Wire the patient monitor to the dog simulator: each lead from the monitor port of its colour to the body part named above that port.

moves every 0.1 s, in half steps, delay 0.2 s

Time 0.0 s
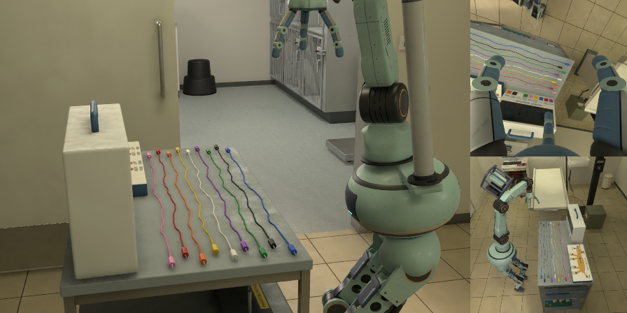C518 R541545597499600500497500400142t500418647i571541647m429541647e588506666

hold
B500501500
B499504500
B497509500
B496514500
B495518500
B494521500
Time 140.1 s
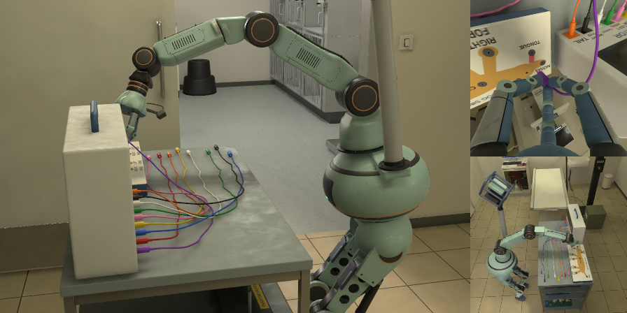C518 R412617653466576445464435433010t500481647i509504646m491504646e517547700

R477540476482506504500
R491538490490504503500
R497524499
hold
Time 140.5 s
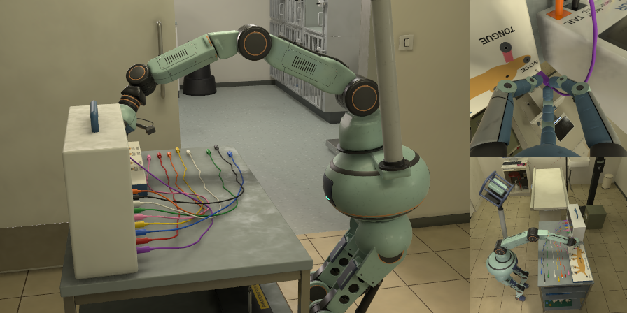C518 R408623649462569438463428442010t500481647i509504646m491504646e513554699

hold
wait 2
R502510499
R502520499501502497500
R500526500501504496500
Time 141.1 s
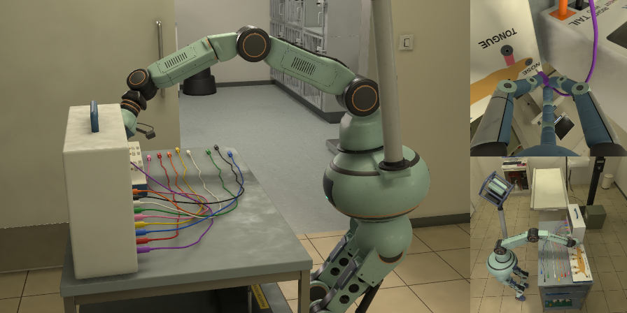C518 R407624649462569438463427442010t500481647i509504646m491504646e513555699

R498524501501504496500
R500518500
R500512500
R501512502
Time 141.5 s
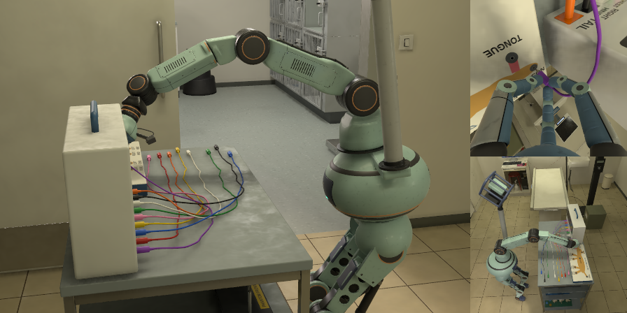C518 R407630649462570439460429443010t500481647i509504646m491504646e512557699

R501514502
R501516502
R503518501
R503518501
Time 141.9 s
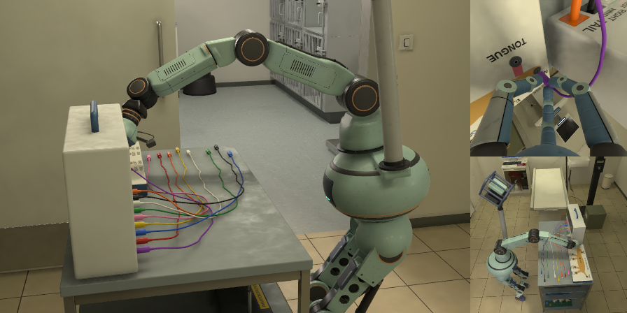C518 R407632649462570439460428443010t500481647i509504646m491505646e511558699

R503518501
R500522500
R500526500i492495496m508495496
R500528500
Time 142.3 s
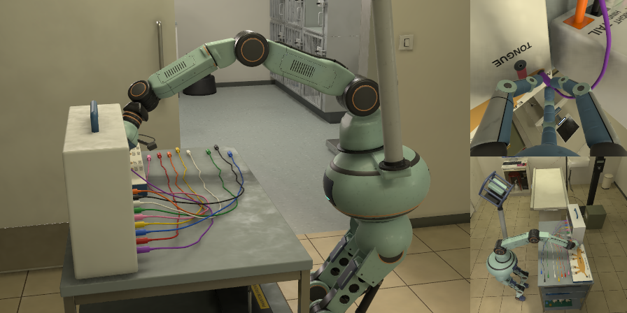C518 R408634650462569439460428443012t500481647i509507647m492508647e511558699

R502524499m507493496
R502524499i491492495m507492496
R500524500i491493496m507493496
R501522502
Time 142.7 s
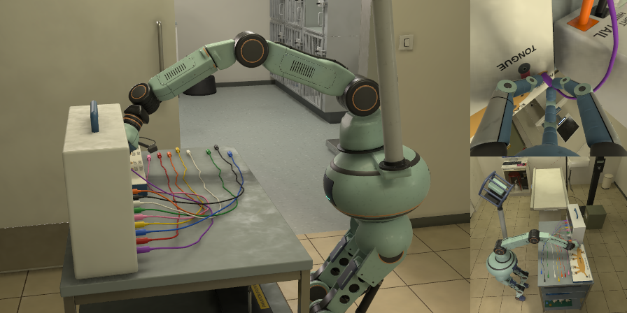C518 R408635650461569439460428444015t500481647i509510647m492511647e511559699

R502518499
R498504494
R495490491
R496490493
